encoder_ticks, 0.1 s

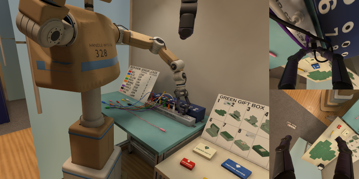R joints 151 5 146 70 58 76 115, 417 -399 1372, 0 0 -100, 0 100 0, 126, tips 0 -74 146, 0 74 147. L joints 80 40 -122 68 -33 8 -20, 484 351 913, 23 -19 -95, 80 59 8, 11, tips 0 15 145, 0 -13 145. Torso joints 670. Base. Camera 413 -678 1352, -25 92 -29, 96 27 3
3763,2107,3715,2845,2709,2912,3360,126,0,-74,146,0,74,147,2957,2502,657,2819,1670,2139,1823,11,0,15,145,0,-13,145,670,0,0,2048

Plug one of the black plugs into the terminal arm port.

3762,2109,3718,2842,2707,2916,3362,126,0,-74,146,0,74,147,2945,2492,655,2800,1676,2143,1821,0,0,-15,129,0,29,117,669,0,0,2048
